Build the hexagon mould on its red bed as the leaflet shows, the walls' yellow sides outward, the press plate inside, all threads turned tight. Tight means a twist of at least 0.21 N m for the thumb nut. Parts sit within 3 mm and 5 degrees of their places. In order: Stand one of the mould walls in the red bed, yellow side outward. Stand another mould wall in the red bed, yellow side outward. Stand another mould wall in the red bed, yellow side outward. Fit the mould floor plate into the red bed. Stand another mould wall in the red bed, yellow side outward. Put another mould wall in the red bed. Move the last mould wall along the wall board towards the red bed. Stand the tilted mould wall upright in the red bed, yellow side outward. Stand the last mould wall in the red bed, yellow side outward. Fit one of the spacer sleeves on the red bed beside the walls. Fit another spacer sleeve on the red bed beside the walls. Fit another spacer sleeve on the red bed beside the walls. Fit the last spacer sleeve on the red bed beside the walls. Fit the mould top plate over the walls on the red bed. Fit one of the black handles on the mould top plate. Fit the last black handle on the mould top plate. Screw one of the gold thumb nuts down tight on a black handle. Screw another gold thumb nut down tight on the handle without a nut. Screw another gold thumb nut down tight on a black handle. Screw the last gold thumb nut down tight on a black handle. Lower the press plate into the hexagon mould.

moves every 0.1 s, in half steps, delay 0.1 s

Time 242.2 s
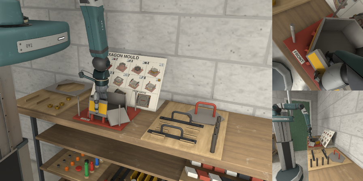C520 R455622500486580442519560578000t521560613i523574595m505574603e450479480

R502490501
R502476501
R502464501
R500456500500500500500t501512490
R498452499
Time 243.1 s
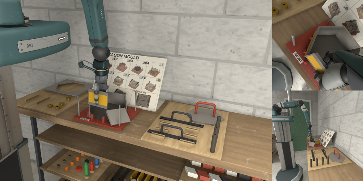C520 R456608500486580442519560578000t521561612i523575596m505576603e449465478

R498454499
R496454495500502500500
R494458491500504500500
R491470486500506500500
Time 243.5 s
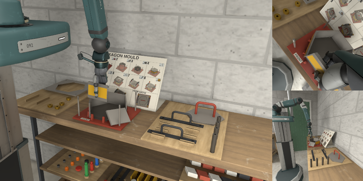C520 R455599499485580442520560578000t521561612i523575596m505576603e447457475

R491484486500506500500
R494494491
R498498496
hold
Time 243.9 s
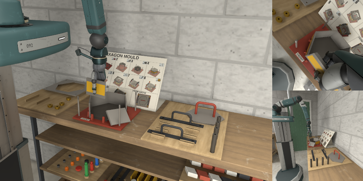C520 R454597497483580443522560577000t521561612i523575596m505576603e447455474

hold
R500514500500498500500
R502532501500496500500
R502550501500494500500
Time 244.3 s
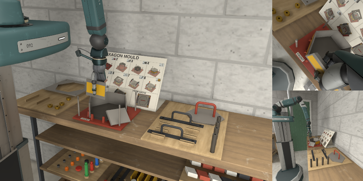C520 R454600497484580442521560577000t521561612i523575596m505576603e447458476

R503560502500494500500
R503562502500494500500
R504556508503494500500
R506546512
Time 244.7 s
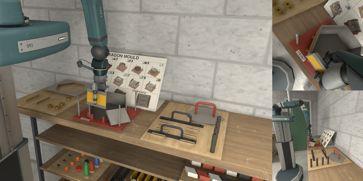C520 R455612498486579441518561577000t521561612i523575596m505576603e449469479

R506540515
R506536509
R502534504
R500530500
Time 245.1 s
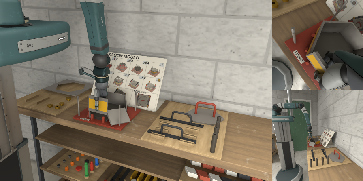C520 R456620500487580441517561578000t521561612i523576596m505575603e450478480

R499524502t502512490
R500520500t501512490
R502522501
R502520501t500508494
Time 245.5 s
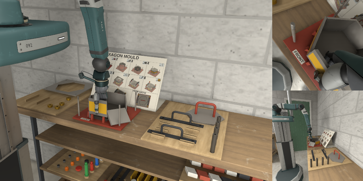C520 R456624500487581442518559579000t521561612i523575595m505574603e450481481

Rt499509494
hold
hold
R500494500
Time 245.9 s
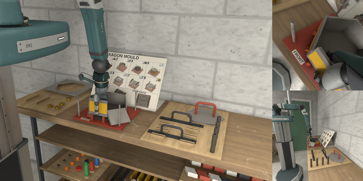C520 R456625500488581443518558579000t521560613i523575595m505574603e450482481

R500482500
R500468500
R500456500t501509493
R500452500
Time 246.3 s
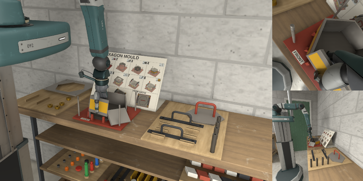C520 R456619500487580442518559578000t521561613i523575596m505575603e449477480

R500454500
R500454500t500508494i500498500
R500454500
R500454500t500508495
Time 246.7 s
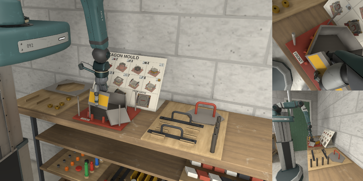C520 R456610500487580442517560578000t521561613i523575596m505576603e449468479

R501456498
R500456500
R498456499
R495458494500504500500
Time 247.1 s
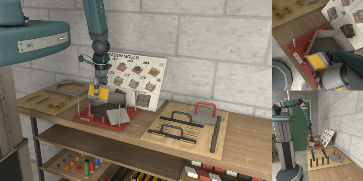C520 R456602500487580442517560578000t521561613i523576597m505576603e448460476

R492462487500508500500
R492474484500508500500
R492488487500508500500
R496496492
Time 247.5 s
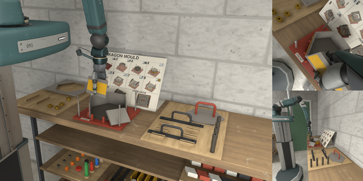C520 R454596497484580442521560577000t521561613i523576597m505576603e447455474

R498498496
hold
hold
R513494500
R530492500503500500500
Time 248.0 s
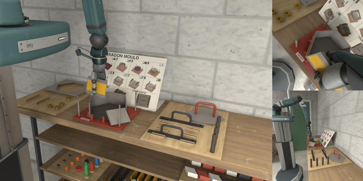C520 R454596497484580442522560577000t521561613i523576597m505576603e447455474

R554490501504500498500
R574492501507498498500
R587496501508498496500
R593498500506500495500
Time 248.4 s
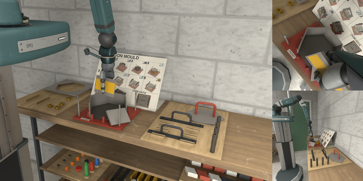C520 R468595497485582445523557579000t521561613i523576597m505576603e455455471

R594498498506500495500
R594496498506498495500
R594496501508498493500
R594498501508498493500
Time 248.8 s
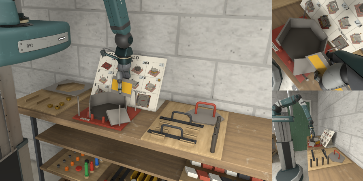C520 R488595497489585448524553581000t521561613i523576597m505576603e464458466

R593498500506498492500
R593496500505498494500
R594496501506498492500
R593500500506498492500
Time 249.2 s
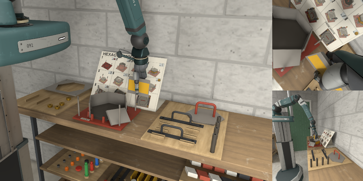C520 R507595498493587451526549583000t521561613i523576597m505576603e472463462

R586508500505498494500
R574518501505500494500
R553528500504500495500
R533534500
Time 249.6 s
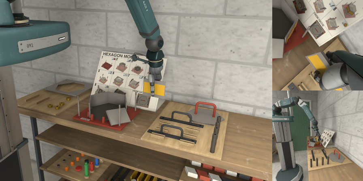C520 R523599498497588452527547584000t521561613i523576597m505576603e478471459

R518538499502498497500
R510542500
R504544501
R502544501
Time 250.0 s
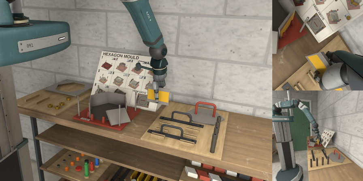C520 R526608498498588453527546585000t521561613i523576597m505576603e480481459

R499544502
R499544502
R499544502
R500544500
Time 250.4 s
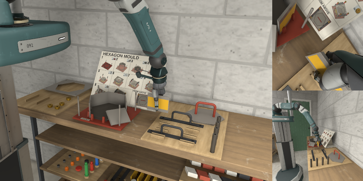C520 R526617498498588453527546585000t521561613i523576597m505576603e480490459

R498540499
R497532500
R499518502
R499504502
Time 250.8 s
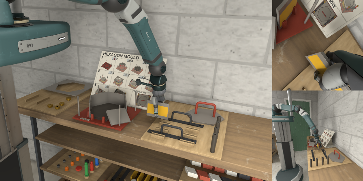C520 R526625498498588453527546585000t521561613i523576597m505576603e480497459

hold
hold
R500508503499502502500
R499516504
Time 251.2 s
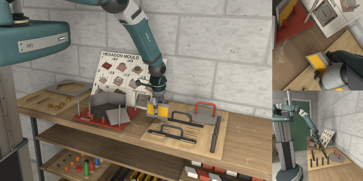C520 R526625498498588453528546584000t521561613i523576597m505576603e480498459

R498516503499502502500
R499510502
R500508500
R500510500
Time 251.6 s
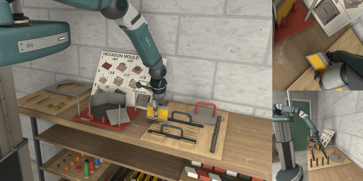C520 R526628498496588452528547584000t521561613i523576597m505576603e479503459

hold
hold
hold
hold
hold
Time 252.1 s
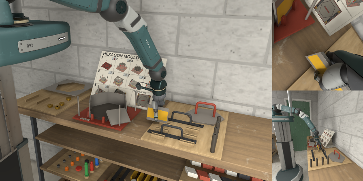C520 R526630498496588452528547584000t521561613i523576597m505576603e479504459

R497502500
R497506500501498498500
R497508500
R500506500
R500502500501500498500
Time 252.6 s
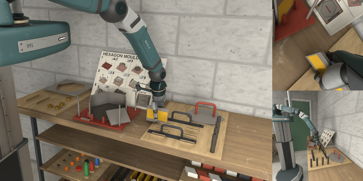C520 R526631498497588452527546584000t521561613i523576597m505576603e479505458

hold
hold
hold
Rt498490506i500499500m500499500
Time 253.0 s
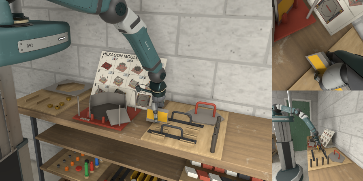C520 R526631498498588453528546584000t521561613i523576597m505576603e479505458

R497498500t497483509i500499500m500499500
Rt498482508i500501500m500501500
R498504499t498485505i500501500m500501500
Rt498490502
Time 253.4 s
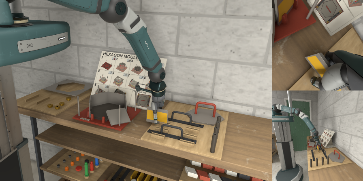C520 R526631498498588453528546585018t518543622i523576597m505576603e479505458

Rt498492502
hold
Rt499497501
hold
